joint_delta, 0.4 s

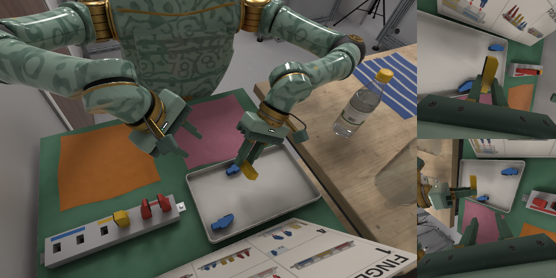R joints 123 30 -98 87 152 -82 43, 543 -40 193, -6 53 -85, 54 -70 -47, 38. L joints 99 43 -79 110 104 -78 94, 559 91 105, 32 -45 -83, 0 -88 48, 21. Torso joints 223. Base. Camera 835 -77 595, -59 16 -80, 21 98 4

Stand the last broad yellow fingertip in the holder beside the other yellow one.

R506498501506510513531500 L429514549623299643203479 T497 B500500500
